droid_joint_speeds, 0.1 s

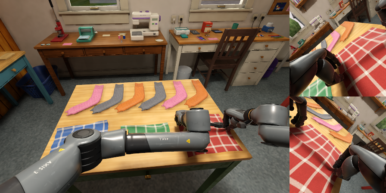R joints 80 107 -123 117 35 -14 66, 496 -437 146, 0 0 -100, 100 6 0, 0, tips 15 34 123, 23 47 124, 6 46 123, -14 43 56. L joints 64 -1 -78 79 23 -86 91, 504 -227 149, 1 -1 -100, -100 5 -1, 28, tips 17 -25 123, 26 -69 125, 6 -69 125, -13 -41 66. Torso joints 590. Base. Head -5 41. Camera 133 -7 688, 75 -7 -66, -9 -100 0

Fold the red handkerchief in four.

[0.13, 0.14, 0.02, 0.13, 0.40, -0.11, -0.42, 1.00, 0.000, 0.000, 0.000, 0.000, 0.000, 0.000, 0.000, 0.000, 0.000, 0.000, 0.000, 0.000, 0.00, 0.03, 0.02, 0.07, 0.00, -0.04, 0.00, 0.70, 0.000, 0.000, 0.000, 0.000, 0.000, 0.000, 0.000, 0.000, 0.000, 0.000, 0.000, 0.000, 0.000, 0.000, 0.000, 0.00, 0.00, 0.00]
